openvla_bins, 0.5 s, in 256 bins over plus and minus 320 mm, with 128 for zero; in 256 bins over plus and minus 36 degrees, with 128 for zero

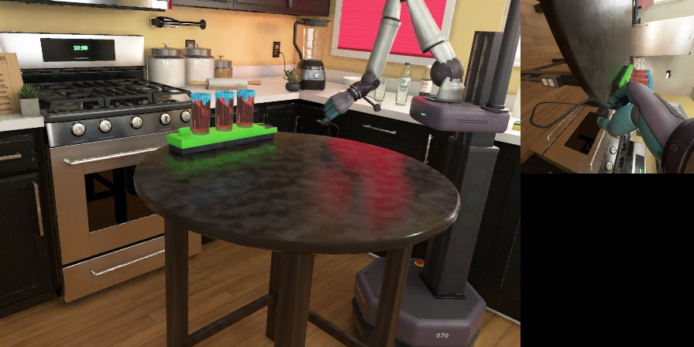R 260 -211 1721, -65 55 53, -46 27 -85, 9, tips 19 30 124, 15 64 125, 6 45 62, -10 43 56, -22 42 51. Base. Camera 1308, 6 -94 -33

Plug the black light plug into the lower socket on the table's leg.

130 127 133 128 119 125 0 128 128 128 128 128 128 128 128 128 128 128 128 128 128 128 128 128 128
